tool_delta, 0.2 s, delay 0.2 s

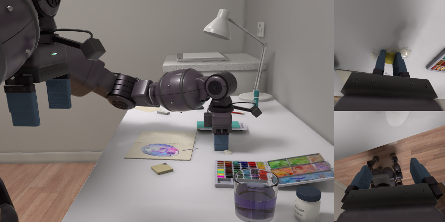R -199 125 509, 0 100 0, -16 0 -99, 94. L 146 341 894, 1 100 0, -11 0 -99, 21. Camera 1005, -1 26 97, 100 3 0

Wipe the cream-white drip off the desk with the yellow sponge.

R500500500 L500538500500500500499
